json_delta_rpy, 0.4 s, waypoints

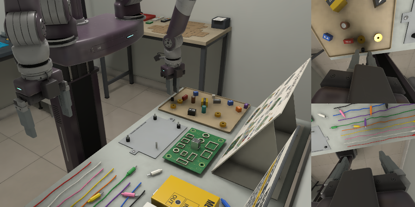R 299 -428 244, 0 1 -100, 0 -100 -1, 94. L 277 182 55, 1 0 -100, -35 -94 0, 24. Base. Camera 833 -740 606, -50 71 -50, 82 57 -2

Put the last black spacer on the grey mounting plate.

{"right": {"position": {"x": 0.1, "y": 0.0, "z": 0.0}}, "left": {"position": {"x": -3.0, "y": 0.9, "z": -30.2}}, "base": {"forward": -0.1, "left": 0.0, "turn_left": 0.0}}
